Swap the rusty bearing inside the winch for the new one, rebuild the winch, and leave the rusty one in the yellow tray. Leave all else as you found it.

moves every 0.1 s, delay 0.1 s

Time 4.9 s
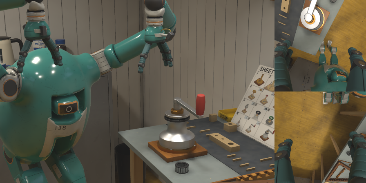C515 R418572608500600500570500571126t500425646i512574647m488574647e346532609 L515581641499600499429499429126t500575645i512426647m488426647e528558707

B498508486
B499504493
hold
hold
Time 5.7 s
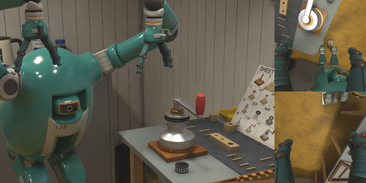C515 R416572610500600501573500568126t500425646i512574647m488574647e344532615 L514581639499600499427499432126t500575645i512426647m488426647e530558704

L512507492500504500500t500488500i500512500m500512500e498496500
L521511486500507500500t500488500i500512500m500512500e497496498
L529515482500510500500t500490500i500511500m500511500e496496494
L535519478500512500500t500493500i500511500m500511500e494495489
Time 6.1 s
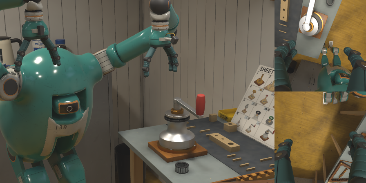C515 R416572610500600501573500568126t500425646i512574647m488574647e344532615 L521585635499600499421499438108t500563646i512438647m488438647e529557704

L538520476500513499500t500495500i500511500m500511500e494500483
L537519477500512499500t500495500i500511500m500511500e495507479
L532517480500511499500t500494500i500511500m500511500
L523513485500508499500t500493500i500511500m500511500
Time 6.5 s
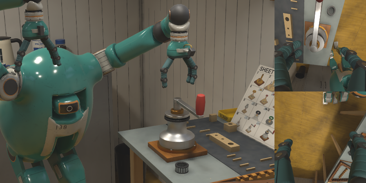C515 R416572610500600501573500568126t500425646i512574647m488574647e344532615 L537593625499600500411499454089t500556646i512451647m488451647e527557697

L514508491500505499500t500492500i500511500m500511500
L507504496500503500500t500491500i500512500m500512500
Lt500491500i500512500m500512500
Lt500491500i500505500m500505500
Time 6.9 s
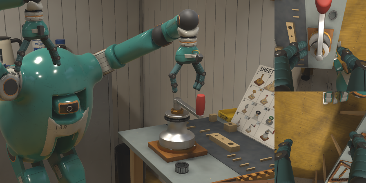C515 R416572610500600500573500568126t500425646i512574647m488574647e344532615 L543596622499600500408500460067t500547646i512463647m488463647e526560691

Lt500492500i500505500m500505500
Lt500489500
Lt500498499i500503499m500503499
Lt500489498i500510498m500510498
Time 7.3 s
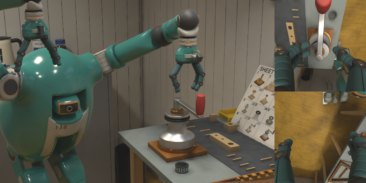C515 R416572610500600501573500568126t500425646i512574647m488574647e344532615 L543596622500600500408500460050t500536646i512469647m488469647e526560691

Lt500496500i500501500m500501500
L501504498t500489498i500506499m500506499
L502509495501500500500t500500501i500496501m500496501
L504517491503501501500
